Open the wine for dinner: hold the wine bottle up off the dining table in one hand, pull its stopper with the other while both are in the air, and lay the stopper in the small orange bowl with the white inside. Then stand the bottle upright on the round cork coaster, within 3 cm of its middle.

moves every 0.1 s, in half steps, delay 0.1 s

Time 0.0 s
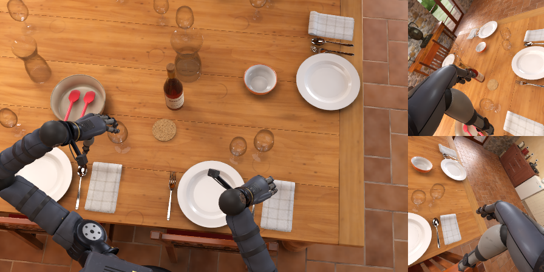C569 R540902355500600500577500564096t515488623i521606624m504606625r487607622l472604602e550880268 L424888393500600500423500436096t515512623i521394624m504394625r487393622l472396602e347893365

hold
Lt507496501i500497499m500499500
Lt537474501i501491496m500491499r500496499
Lt558443487i503475486m500478495r499487495l497496497
Lt549419467i505470479m500461483r497472485l494491493
Lt509413453i504473478m500465479r496470480l490484486
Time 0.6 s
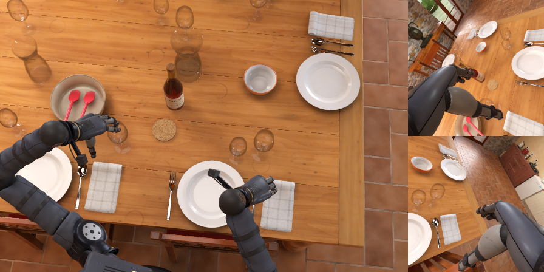C569 R540902355500600500577500564096t515488623i521606624m504606625r487607622l472604602e550880268 L424888393500600500423500436081t566474619i523378616m504377622r487384618l470394602e347893365

Lt485440464l491484485
Lt480469481m501492491r498490491l494489489
Lt487488493i501495494r499495495
Li500498497m500501501r500501501l500500499
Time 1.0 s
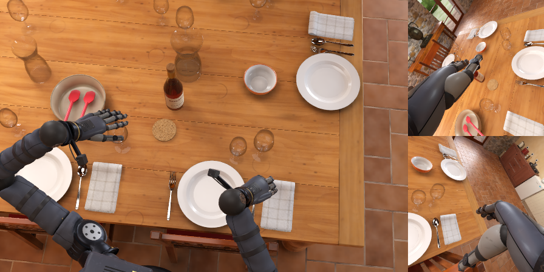C569 R540902355500600500577500564096t515488623i521606624m504606625r487607622l472604602e550880268 L424888393500600500423500436030t561400576i526361602m504348603r483357599l461379588e347893365

Lt496498499i498513511m500518515r502514512l501503503
Li497517514m499522517
Li497518513m500520514l501502502
Lm500515507
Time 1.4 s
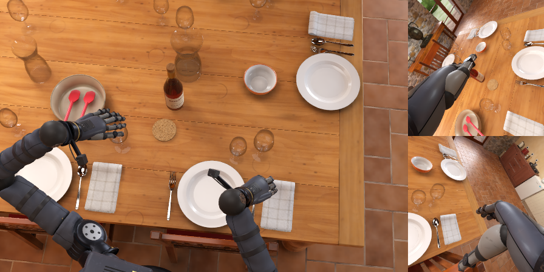C569 R540902355500600500577500564096t515488623i521606624m504606625r487607622l472604602e550880268 L424888393500600500423500436010t556396574i523377616m504366617r485369610l462381590e347893365

Lm500510504
hold
hold
hold
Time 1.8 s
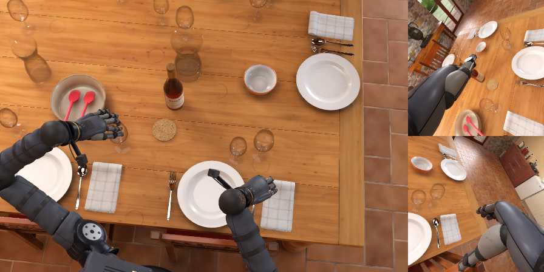C569 R540902355500600500577500564096t515488623i521606624m504606625r487607622l472604602e550880268 L424888393500600500423500436000t556397574i522384620m504378623r485370611l462382590e347893365

hold
R503490495502500501500 L510502514500502492500
R503478489505500505500 L523504531497504482500
R506466484509500508500 L536506546495504474500
R508460483510500507500 L544506558495506468500
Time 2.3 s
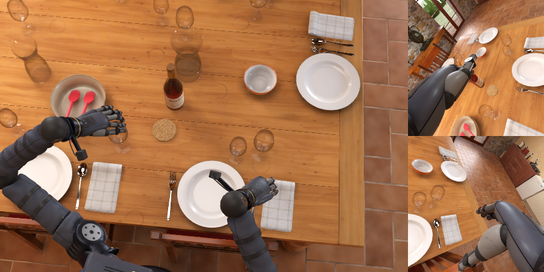C569 R541897353497600504577500564096t515488623i521606624m504606625r487607622l472604602e551879265 L429889399512599498422508438000t556397574i522384620m504378623r485370611l462382590e349899371

R509456481510502507500 L547508562496508466500
R509456479511502509500 L547508562496506466500
R508456477511500509500 L546508560496506466500
R508456477511500509500 L546508560496506466500
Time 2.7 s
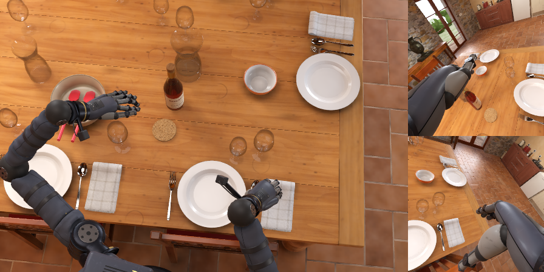C569 R542888349490599512578500563096t515488623i521606624m504606625r487607622l472604602e552878260 L440890413537593493423526442000t556397574i522384620m504378623r485370611l462382590e352908376

R507456479511500509500 L546508560496506466500
R509456481510500507500 L547510562496506464500
R507456481511500509500 L547510563494506464500
R507458481511500509500 L547510562495506466500
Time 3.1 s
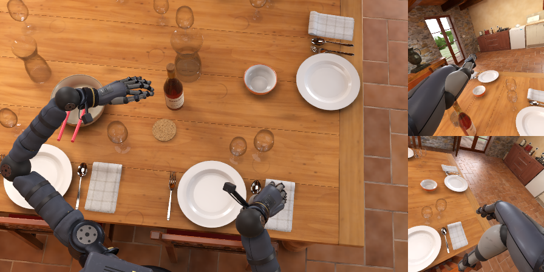C569 R544879346485597520578500563096t515488623i521606624m504606625r487607622l472604602e553877256 L450892424557581488429542444000t556397574i522384620m504378623r485370611l462382590e353909378

R509456479511502509500 L551512560496506466500
R509456479511502509500 L553512562496506464500
R509456479510500507500 L558516565495504466500
R507458481510500507500 L564520565496500470500
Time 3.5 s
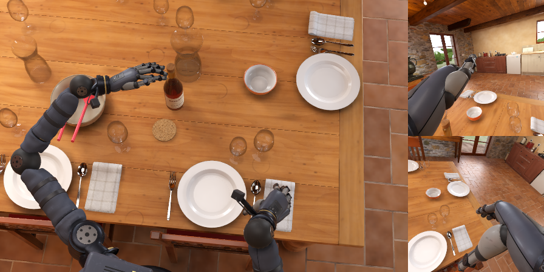C569 R545868341478593529578499562096t515488623i521606624m504606625r487607622l472604602e553875251 L464894440578560481441559445000t556397574i522384620m504378623r485370611l462382590e362914386

R507458481511500509500 L575526558498494480500
R509458479511500509500 L580532548497490490500
R510456476513500509500 L586534538498486499500
R509458479511502509500 L587536534499482504500
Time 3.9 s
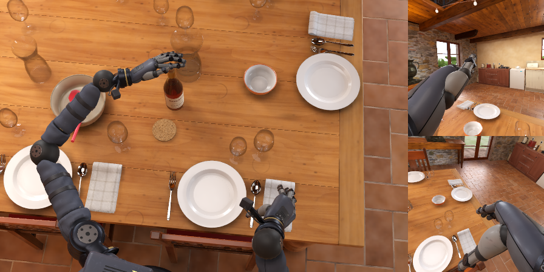C569 R547858337471588537578499562096t515488623i521606624m504606625r487607622l472604602e553874248 L482901452584552485450563440000t556397574i522384620m504378623r485370611l462382590e376920395

R507464481509502508500 L588536531500482508500
R504470486508500506500 L588538531500482508500e563496526
R504476491507500504500 L588540531501480510500e562492520
R502484493505500503500 L587538529501480510500e568488520
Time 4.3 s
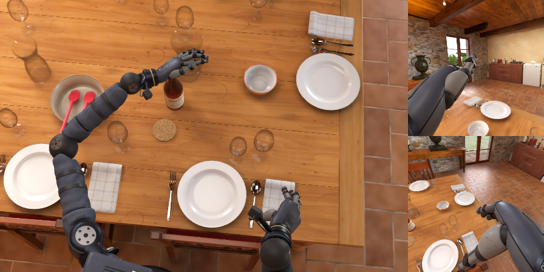C569 R548851334467584543579499562096t515488623i521606624m504606625r487607622l472604602e553873246 L501910459582558496455560434000t556397574i522384620m504378623r485370611l462382590e390921400

R502492493 L587538529499480511500e576486518
R501498498 L586538532499480511500
L588540533500480508500
L588540533500480508500
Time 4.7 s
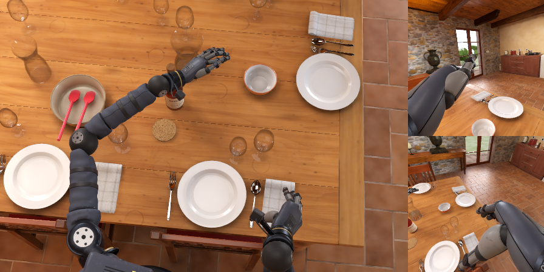C569 R548850333467584543579499562096t515488623i521606624m504606625r487607622l472604602e553872246 L521919466577564506460556427000t556397574i522384620m504378623r485370611l462382590e409919403

L588538533499480511500
L586538532499480511500
L577532528500482508500
L563526526500484506500
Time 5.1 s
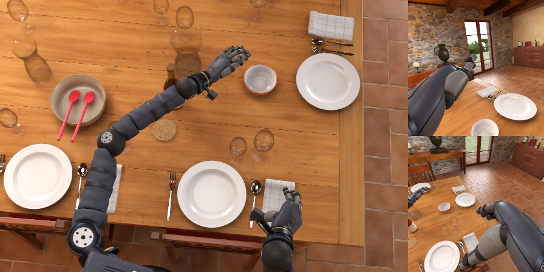C569 R548850333467584543579499562096t515488623i521606624m504606625r487607622l472604602e553872246 L539927473571569516466552422000t556397574i522384620m504378623r485370611l462382590e432919401

L545520520500486506500
L531512514501490504500
L515506510
hold
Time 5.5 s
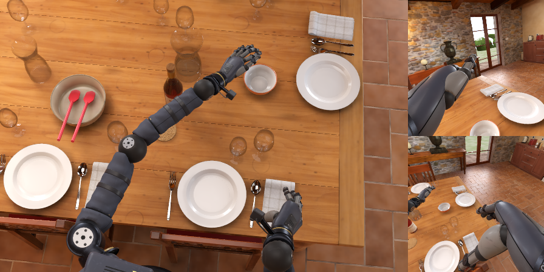C569 R548850333467584543579499562096t515488623i521606624m504606625r487607622l472604602e553872246 L547931476568571520470552420000t556397574i522384620m504378623r485370611l462382590e446918396

hold
hold
hold
hold
R499504498 L499504498
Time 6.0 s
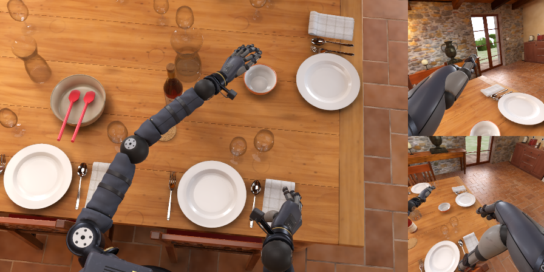C569 R548850333467584543579499562096t515488623i521606624m504606625r487607622l472604602e553872246 L547931477568571521470552420000t556397574i522384620m504378623r485370611l462382590e446918396

R499514498e500512500 L500512500e498508501
R500522500e500524500 L500522500e500518500
R501530502e498530501 L500530500e500530500
R500538500e500538500 L500538500e500538500
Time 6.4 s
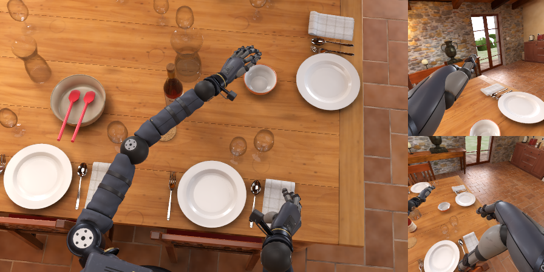C569 R548854333467584543579499562096t515488623i521606624m504606625r487607622l472604602e553877246 L547935476567571521470552420000t556397574i522384620m504378623r485370611l462382590e446922396

R499546498e503546497 L500546500e500544500
R500550500e505546496 L500550500e500546500
R500544500e501542498 L500544500e500542500
R500542500e500542500 L500542500e500542500
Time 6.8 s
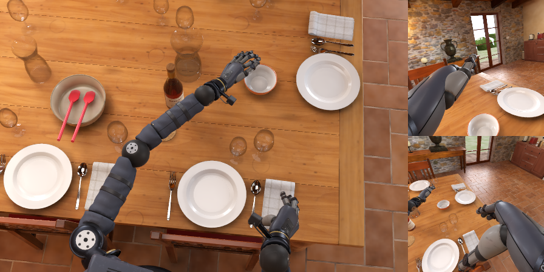C569 R548864333467584543579499562096t515488623i521606624m504606625r487607622l472604602e554887245 L547945477567571521470552420000t556397574i522384620m504378623r485370611l462382590e446932396

R498540499e500542500 L499540498e500542500
R499540498e500540500 L499540498e500540500
R500538500e498538501 L498536501e500538500
R500540500e499540502 L500538500e500540500
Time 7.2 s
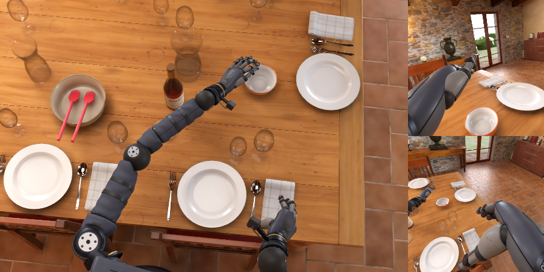C569 R548874333467584543579499562096t515488623i521606624m504606625r487607622l472604602e554896245 L547954477567571520470552420000t556397574i522384620m504378623r485370611l462382590e446941396

R500542500e501542502 L500542500e502542499
R500540500e500540500 L500540500e502540499
R500540500e500540500 L500540500e500540500
R499538498e498540501 L499538498e500540500
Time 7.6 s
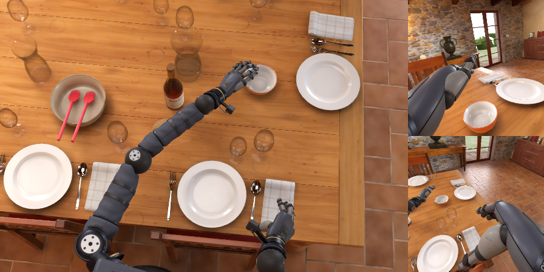C569 R548882333467584543579499562096t515488623i521606624m504606625r487607622l472604602e554903245 L547962477567571521470552420000t556397574i522384620m504378623r485370611l462382590e446948396

R499542498e500542500 L499544498e500544500
R500540500e500540500 L500542500e500542500
R500540500e500540500 L500540500e502540499
R498540501e500540500 L500538500e500540500
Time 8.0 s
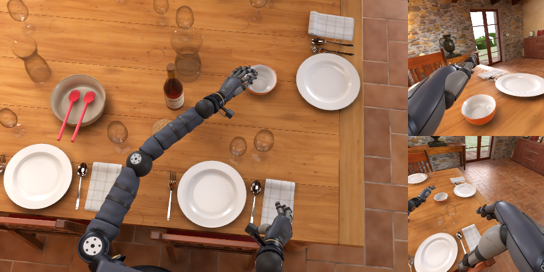C569 R548892333467584543579499562096t515488623i521606624m504606625r487607622l472604602e554915245 L547973477567571521470552420000t556397574i522384620m504378623r485370611l462382590e446960396

R500540500e500540500 L500538500e500540500
R500538500e498538501 L500538500e500538500
R500540500e500542500 L500540500e500540500
R499540498e501540502 L498540501e500540500
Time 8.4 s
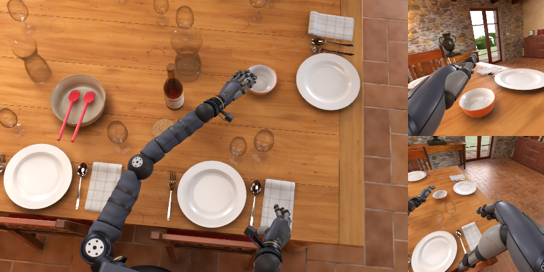C569 R548901333467584543579499562096t515488623i521606624m504606625r487607622l472604602e554924245 L547982477568571521470552420000t556397574i522384620m504378623r485370611l462382590e446968396

R499538498e500540500 L498540501e500540500
R500538500e500538500 L500538500e500540500
R500536500e498536501 L499536498e500538500
R500530500e495534504 L499528498e500534500
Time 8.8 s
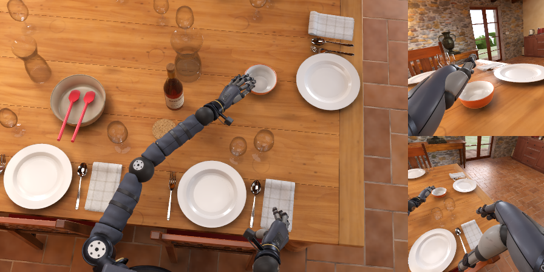C569 R548910333467584543579499562096t515488623i521606624m504606625r487607622l472604602e554932245 L547990477567571521470552420000t556397574i522384620m504378623r485370611l462382590e446977396

R500520500e495524505 L500518500e502526499
R498510501e497512503 L500510500
hold
hold
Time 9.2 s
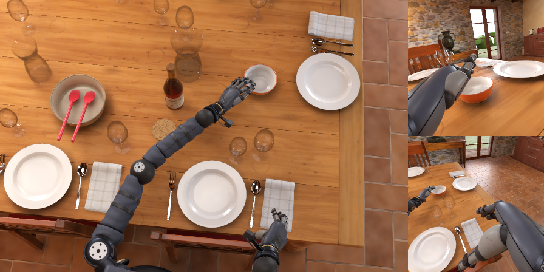C569 R548913333467584543579499562096t515488623i521606624m504606625r487607622l472604602e553936246 L547994477568571521470552420000t556397574i522384620m504378623r485370611l462382590e446981396

hold
hold
L501510502
L502520506500498500500
L504528507
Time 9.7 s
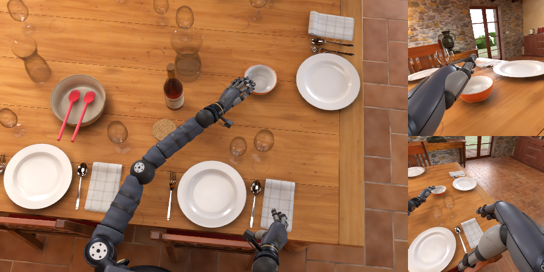C569 R548913333467584543579499562096t515488623i521606624m504606625r487607622l472604602e553936246 L547995477567571521470552420000t556397574i522384620m504378623r485370611l462382590e446981396

L507534509
L507538509502498499500
L504538507
L502530506
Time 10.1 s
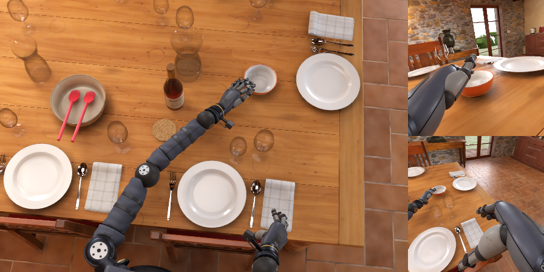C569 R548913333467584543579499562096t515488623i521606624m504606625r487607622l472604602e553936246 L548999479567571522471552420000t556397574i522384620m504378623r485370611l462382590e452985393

R499500498 L501524502
L500520500
L500512500
L500506500
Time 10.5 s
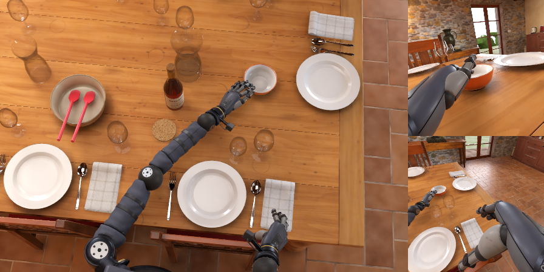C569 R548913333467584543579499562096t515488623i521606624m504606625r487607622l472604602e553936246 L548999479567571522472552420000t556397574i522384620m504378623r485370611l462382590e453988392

hold
hold
hold
Lm500515503r499495496
Lm500516503
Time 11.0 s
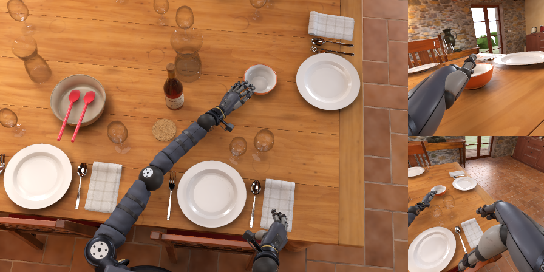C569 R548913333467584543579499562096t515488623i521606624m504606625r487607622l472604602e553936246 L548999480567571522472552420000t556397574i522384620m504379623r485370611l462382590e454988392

Lm500515502
Lm500516501
Lm499518500
Lm499518500
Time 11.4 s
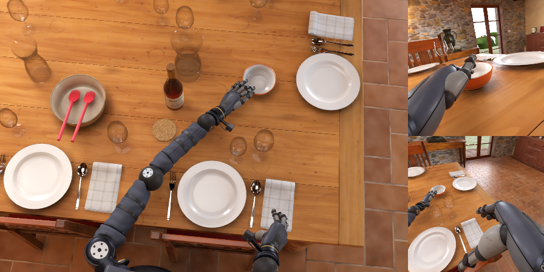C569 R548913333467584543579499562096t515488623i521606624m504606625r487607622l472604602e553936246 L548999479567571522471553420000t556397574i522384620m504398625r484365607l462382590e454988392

Lm499513499
Lm500504499
Lm501492500
Lm502480499
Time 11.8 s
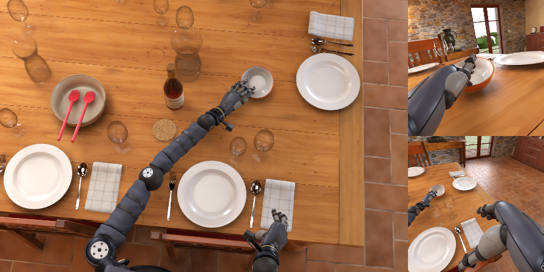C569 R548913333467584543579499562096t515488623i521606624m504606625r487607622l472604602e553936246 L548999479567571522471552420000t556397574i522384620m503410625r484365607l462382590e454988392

Lm502477497
Lm501480496
Lm500496500
Lm499510503
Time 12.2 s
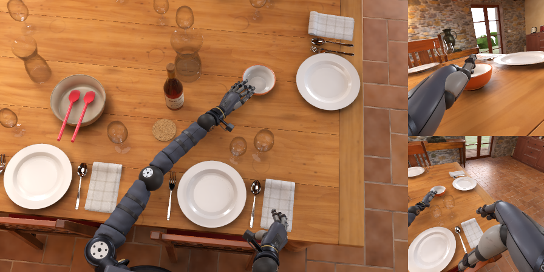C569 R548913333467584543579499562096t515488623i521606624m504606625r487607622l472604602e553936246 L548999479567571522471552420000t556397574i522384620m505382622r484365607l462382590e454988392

L497498497499502502500m499515503
L494498493497504503500m499511502
L490498493495506505500m499510501
L485498492494506508500m499513500
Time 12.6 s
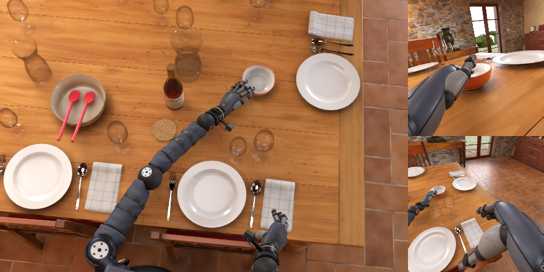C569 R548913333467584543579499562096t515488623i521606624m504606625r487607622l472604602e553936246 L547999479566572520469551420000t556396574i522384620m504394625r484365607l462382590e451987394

L484496488493506510500m499515500
L482496487492506515500m499513499
L481494485488508518500m499507500
L480492483489508520500m500497501
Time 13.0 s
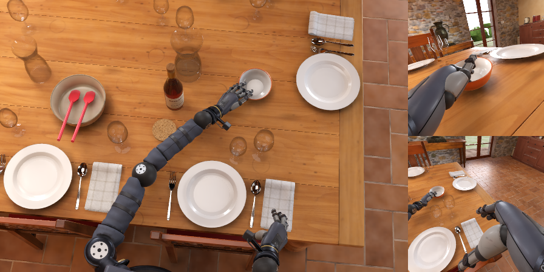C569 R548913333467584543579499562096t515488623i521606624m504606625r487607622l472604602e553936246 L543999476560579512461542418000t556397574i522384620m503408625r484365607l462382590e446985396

L477494479491506521500m501488501
L475492478491508521500m502484500
L474492476491510521500m502484498
Re500498500 L474492476494510523500m501493499e481474507
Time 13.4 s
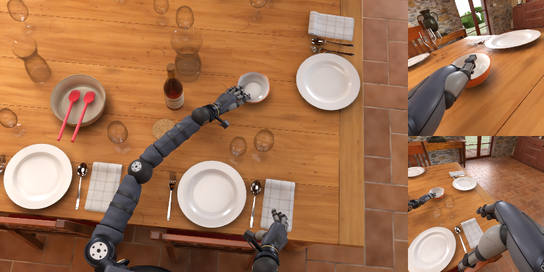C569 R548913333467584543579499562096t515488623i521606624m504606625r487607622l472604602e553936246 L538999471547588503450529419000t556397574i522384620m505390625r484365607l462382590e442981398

L472492475496510524500m500504500
L472490475496510522500m499506501
L472492475496510522500i500498499m500504500
L471492473496510522500i500499499
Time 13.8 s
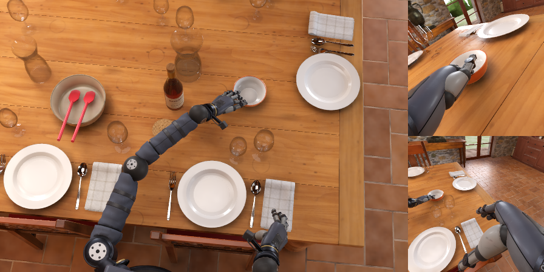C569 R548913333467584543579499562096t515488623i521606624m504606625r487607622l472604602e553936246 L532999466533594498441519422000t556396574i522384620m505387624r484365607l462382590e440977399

L471492473494510523500m500501500
L471490473494510523500
L473490470496510522500
L470490469496510522500
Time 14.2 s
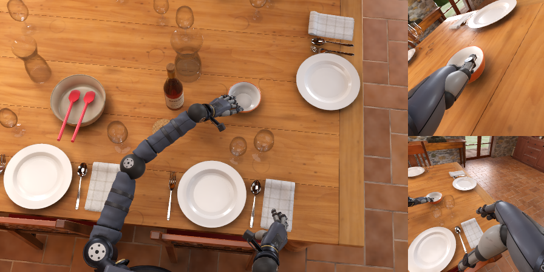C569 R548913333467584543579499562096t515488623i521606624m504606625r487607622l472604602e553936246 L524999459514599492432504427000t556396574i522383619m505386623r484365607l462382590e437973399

L468490468494510523500m500502500
L468490468493510521500
L471490471493510519500m500502500
L476492474492510517500m500501500
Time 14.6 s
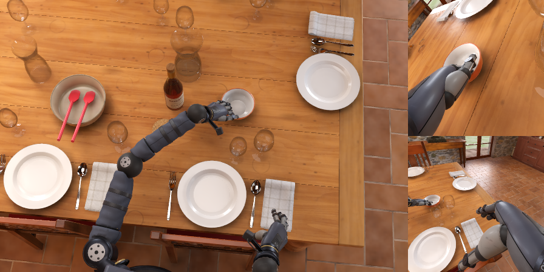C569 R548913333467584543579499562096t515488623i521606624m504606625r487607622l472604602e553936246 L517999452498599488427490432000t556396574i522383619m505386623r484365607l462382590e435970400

L479494477496508514500
L482494480497506511500
L483494484496506509500
L488494489496504507500m500501500
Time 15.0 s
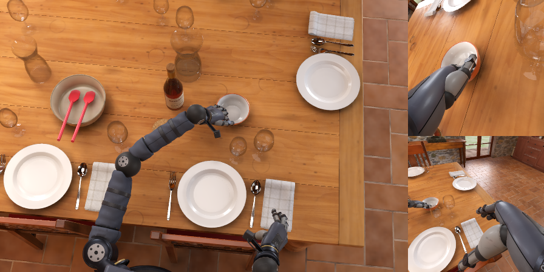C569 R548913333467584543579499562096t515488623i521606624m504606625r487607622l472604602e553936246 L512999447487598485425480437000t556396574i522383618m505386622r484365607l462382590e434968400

L500490500497502505500
L509484510
L511472509
L509462508
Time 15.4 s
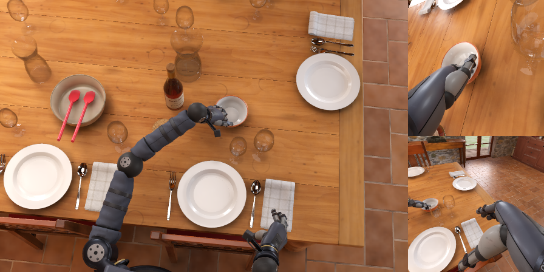C569 R548913333467584543579499562096t515488623i521606624m504606625r487607622l472604602e553936246 L512997447484597483425477439000t556396574i522383618m505387622r484365607l462382590e439966398

L506462507
L504468505
L501482502
hold
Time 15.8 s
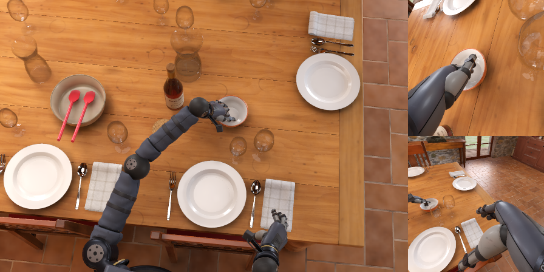C569 R548913333467584543579499562096t515488623i521606624m504606625r487607622l472604602e553936246 L513990449484597483425477438000t556397574i522383618m505387622r484365607l462382590e444962395

hold
L500500500
hold
R500494500 L502496499e499490498
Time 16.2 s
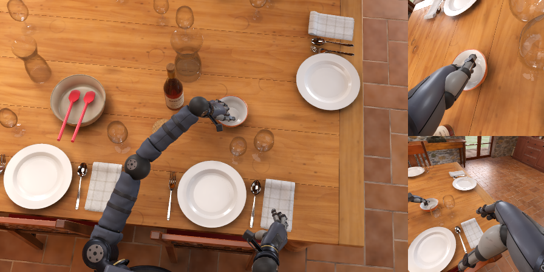C569 R548913333467584543579499562096t515488623i521606624m504606625r487607622l472604602e553936246 L513990449484597483425477438000t556397574i522383618m505387622r484365607l462382590e444962395

R500486500e501488502 L500488500e498482499
R500478500e500480500 L498478501e498476501
R500472500e500472500 L500470500e498472501
R498464501e500464500 L500464500e500464500
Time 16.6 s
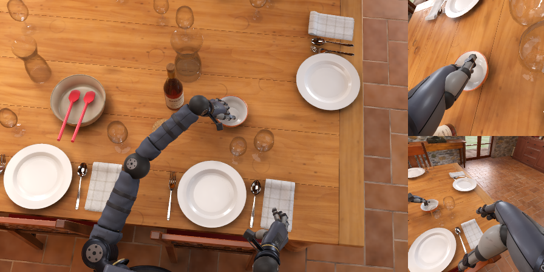C569 R548909333467584543579499562096t515488623i521606624m504606625r487607622l472604602e553931246 L513985449484597484425477438000t556397574i522383618m505387622r484365607l462382590e444956395

R498456499e498458501 L500458500e502458499
R499450498e497454503 L500450500e505454496
R500450500e495452504 L500448500e505454496
R500456500e498456501 L500454500e502458499
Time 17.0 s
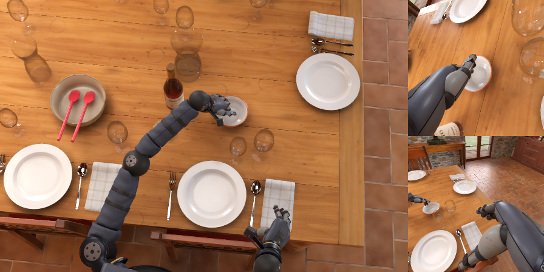C569 R548898333467584543579499562096t515488623i521606624m504606625r487607622l472604602e552921246 L513975449484597484425477438000t556397574i522383618m505387622r484365607l462382590e444946394

R500456500e500458500 L500458500e500458500
R500458500e500458500 L500458500e498458501
R500458500e500458500 L500458500e498458501
R499458498e500458500 L499458498e498458501
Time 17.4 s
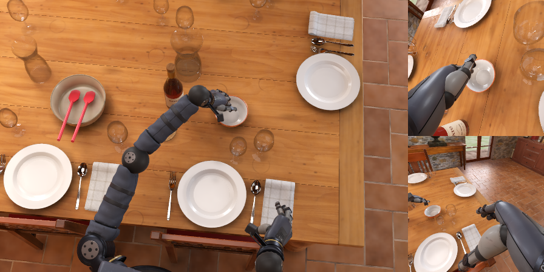C569 R548889333467584543579499562096t515488623i521606624m504606625r487607622l472604602e552911247 L513965449484597484425477438000t556397574i522383618m505387622r484365607l462382590e444937394

R500460500e500460500 L500460500e498460501
R500460500e500460500 L500458500e500460500
R500460500e500460500 L500460500e500460500
R499458498e500458500 L500458500e500460500
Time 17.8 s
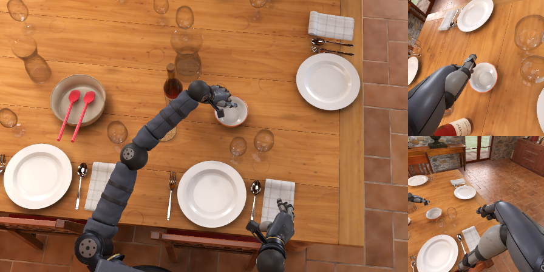C569 R548880333467584543579499562096t515488623i521606624m504606625r487607622l472604602e552902247 L513956449484597483425477438000t556397574i522383618m505387622r484365607l462382590e444928394

R499456498e500456500 L500456500e500458500
R500456500e500456500 L499456498e500456500
R500460500e500460500 L500460500e498458501
R498460501e500460500 L500460500e498460501
